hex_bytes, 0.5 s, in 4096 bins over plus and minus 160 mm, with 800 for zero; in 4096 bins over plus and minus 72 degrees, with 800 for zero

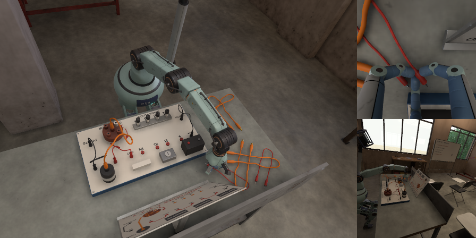R 266 1033 520, 1 100 -1, -100 1 7, 10, tips 0 -12 131, 13 7 132, -11 4 131. Base. Camera 1047, 8 79 61, 99 -10 0

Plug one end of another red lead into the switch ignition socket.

7FE8006EC800800800FFF8008008007F47F98008127FA807800800800
